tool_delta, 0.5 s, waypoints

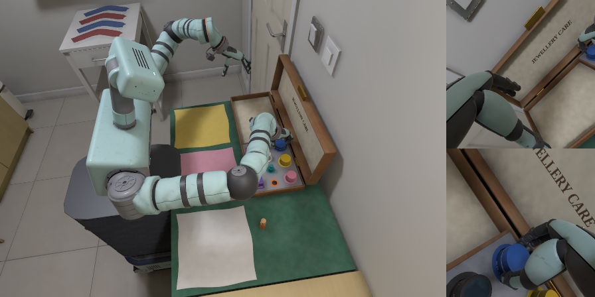R 178 838 641, 0 100 0, 92 0 38, 38, tips 12 14 105, 18 65 105, 3 65 105. L 10 621 839, 0 100 0, -99 0 -13, 81, tips 13 10 103, 18 -89 104, 3 -90 105. Base. Camera 883, -5 80 60, 100 7 0

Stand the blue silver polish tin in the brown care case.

R500500500500500500513t500493500i500506500m500506500 L500500500500500500500
